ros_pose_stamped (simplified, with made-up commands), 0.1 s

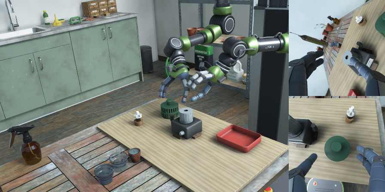R 519 -162 853, 52 7 -85, 13 -99 0, 100, tips 0 -59 146, 12 57 147, -12 58 147. L 562 -4 934, 91 -20 -35, -40 -26 -88, 66, tips 0 42 146, 12 -41 147, -12 -41 147. Camera 1341 673 1381, -57 -72 -40, -75 65 -10
right_pose: {position: {x: 0.5192, y: -0.1619, z: 0.8530}, orientation: {x: -0.961, y: -0.062, z: -0.270, w: 0.019}}
right_gripper: {position: 0.1000}
right_thumb: {thumb_x: 0.0000, thumb_y: -0.0594, thumb_z: 0.1458}
right_index: {index_x: 0.0115, index_y: 0.0575, index_z: 0.1469}
right_middle: {middle_x: -0.0115, middle_y: 0.0579, middle_z: 0.1469}
left_pose: {position: {x: 0.5621, y: -0.0038, z: 0.9341}, orientation: {x: -0.617, y: 0.543, z: -0.499, w: 0.275}}
left_gripper: {position: 0.0664}
left_thumb: {thumb_x: 0.0000, thumb_y: 0.0424, thumb_z: 0.1455}
left_index: {index_x: 0.0115, index_y: -0.0413, index_z: 0.1468}
left_middle: {middle_x: -0.0115, middle_y: -0.0408, middle_z: 0.1467}

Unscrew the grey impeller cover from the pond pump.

right_pose: {position: {x: 0.5061, y: -0.1641, z: 0.8754}, orientation: {x: -0.961, y: -0.061, z: -0.270, w: 0.019}}
right_gripper: {position: 0.1007}
right_thumb: {thumb_x: 0.0000, thumb_y: -0.0600, thumb_z: 0.1458}
right_index: {index_x: 0.0115, index_y: 0.0579, index_z: 0.1468}
right_middle: {middle_x: -0.0115, middle_y: 0.0588, middle_z: 0.1466}
left_pose: {position: {x: 0.5692, y: -0.0032, z: 0.9488}, orientation: {x: -0.416, y: 0.700, z: -0.429, w: 0.391}}
left_gripper: {position: 0.0629}
left_thumb: {thumb_x: 0.0000, thumb_y: 0.0414, thumb_z: 0.1455}
left_index: {index_x: 0.0115, index_y: -0.0403, index_z: 0.1468}
left_middle: {middle_x: -0.0115, middle_y: -0.0418, middle_z: 0.1467}
